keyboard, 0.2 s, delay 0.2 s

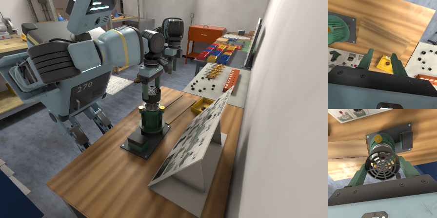R -40 342 604, -1 100 1, -47 0 -88, 82. L 58 328 828, 0 100 -1, 47 1 88, 48. Base. Camera 579, 2 58 81, 100 -4 0

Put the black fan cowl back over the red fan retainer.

R> d1 f1 x10
